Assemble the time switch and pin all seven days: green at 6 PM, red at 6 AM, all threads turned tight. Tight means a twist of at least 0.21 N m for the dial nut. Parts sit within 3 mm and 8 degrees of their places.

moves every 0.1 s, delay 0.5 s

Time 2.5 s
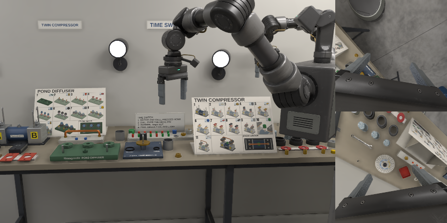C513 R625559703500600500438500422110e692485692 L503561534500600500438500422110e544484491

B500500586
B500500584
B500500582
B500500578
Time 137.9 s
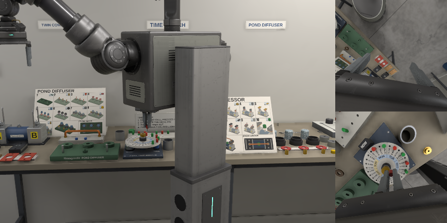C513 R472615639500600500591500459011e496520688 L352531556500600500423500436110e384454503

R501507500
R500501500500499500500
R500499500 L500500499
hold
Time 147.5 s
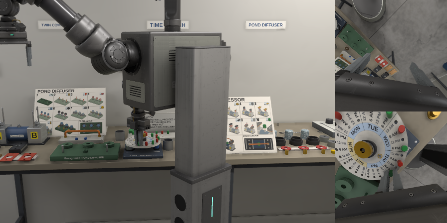C513 R462631622500600500581500441011e480535673 L352531556500600500423500436110e385454503

R500478504
R499471516
R498472531
R497482546499499500500
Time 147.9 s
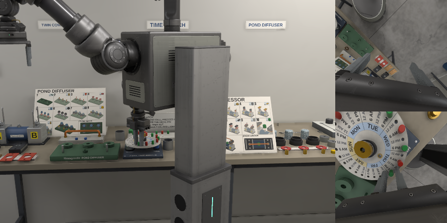C513 R462632622500600500581500441023e480534673 L351531556500600500423500436110e385454503

R497494554e535487529
R496503559e534493525
R495508560500499500500e530498521
R495510558e527501517
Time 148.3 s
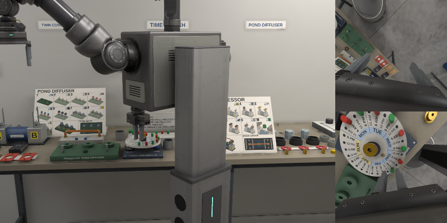C513 R462624625500600501581500441023e481528675 L351531556500600500423500436110e385454503

R496511557e523503514
R496510558501499501500e520502511
R496511558
R496512558
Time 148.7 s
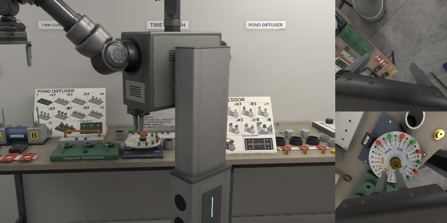C513 R460620645500600499582499442023e494521686 L352531557500600500423500436110e385454503

R496514558
R495517554500499500500
R496522549
R497526534501499500500
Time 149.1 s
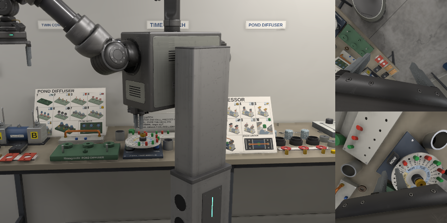C513 R458624669500600499582499443023e504522693 L351531556500600500423500436110e385454503

R498528519501499500500
R499523507
R500516501
R500508499
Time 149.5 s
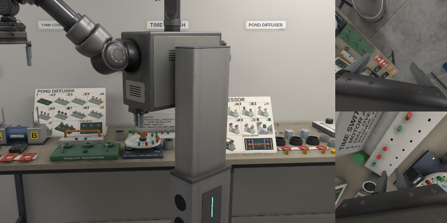C513 R456630693500600499583500444023e507525694 L352531556500600500423500436110e385454503

hold
hold
hold
R500500500500500500477
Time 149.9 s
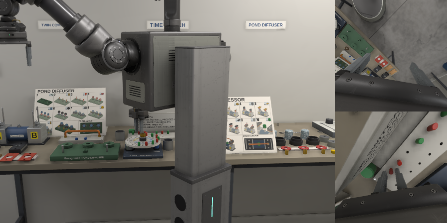C513 R455640703500600499583499445023e504534691 L352531557500600500423500436110e385454503

hold
hold
hold
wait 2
R500493500e500492501
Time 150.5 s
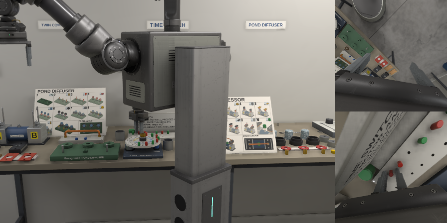C513 R455642703500600500583500445023e503535691 L352531556500600500423500436110e385454503

R500482500e503482503
R500471493500501500500
R500467480500503500500
R500469465500505500500
R499476453500507500500
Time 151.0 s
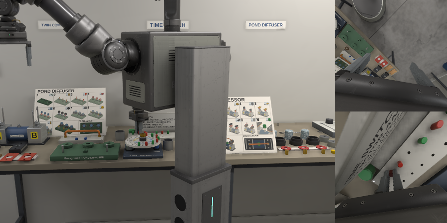C513 R455642703500600500583500445011e503535691 L352531556500600500423500436110e385454503

R499485445500509500500
R498491441499510500500
R499495441499510500500e486501493
R499496441499509499500e480500489
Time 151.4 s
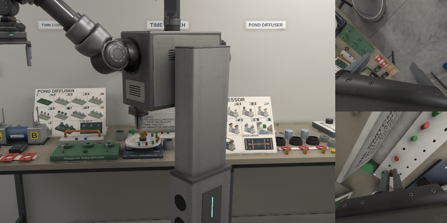C513 R455633699500600500582500443011e505527693 L351531556500600500423500436110e384454503

R499496441500509499500
R499496440500510500500
R499498441500510500500
R499498441499510500500
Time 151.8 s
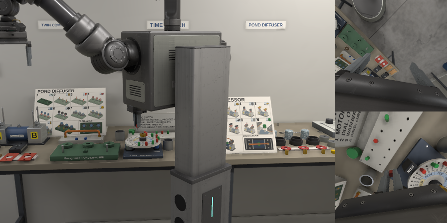C513 R455625678499600501575501434011e505524693 L352531556500600500423500436110e384454503

R499501445499510500500
R499504454500510500500
R500507466500508500500e479509480
R500509478500506500500
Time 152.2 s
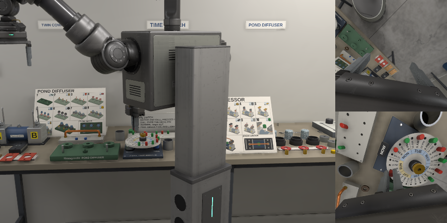C513 R455624654500600501566501425011e496525688 L352531556500600500423500436110e384454503

R500508489500504500500
R500504496
hold
hold
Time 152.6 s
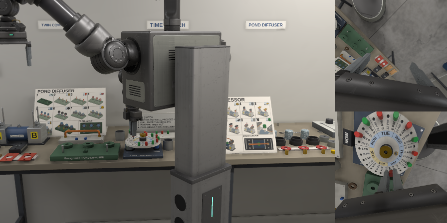C513 R454624632500600500554500416011e484530678 L351531556500600500423500436110e384454503

R500500500
hold
R501502500
R501505500
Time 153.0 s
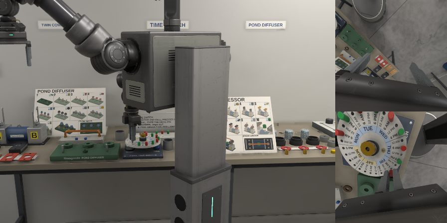C513 R454627626500600500549500413011e480532674 L351531556500600500423500436110e385454503

R501507500
R500508500
R500511500
R500515500
R501512500
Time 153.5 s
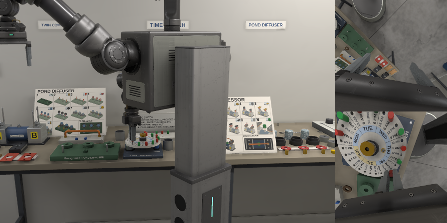C513 R455627626500600500549500413011e481533674 L351531556500600500423500436110e385454503

hold
hold
hold
R501503500
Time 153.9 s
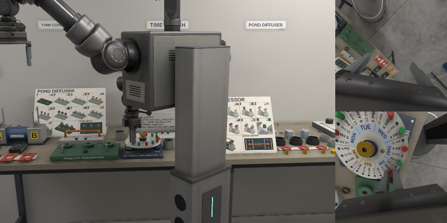C513 R454631626500600500549501413011e481535674 L352531556500600500423500436110e385454503

R501501500499500500512
R501500500
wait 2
R500498500
R500488501
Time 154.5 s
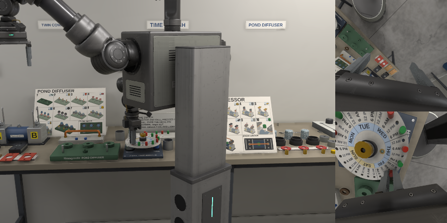C513 R454631626500600500549501413011e481536673 L352531556500600500423500436110e384454503

R500477503
R499469514500498500500e502465507
R498468527500495500500e507454512
R496477542500492500500
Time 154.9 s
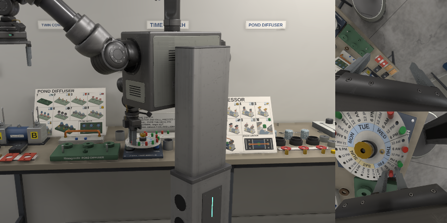C513 R455631626500600500549500413023e481536674 L352531556500600500423500436110e385454503

R495490551500489499500
R495501557500488499500e528500523
R495508558500488500500e526504520
R496512556500488500500
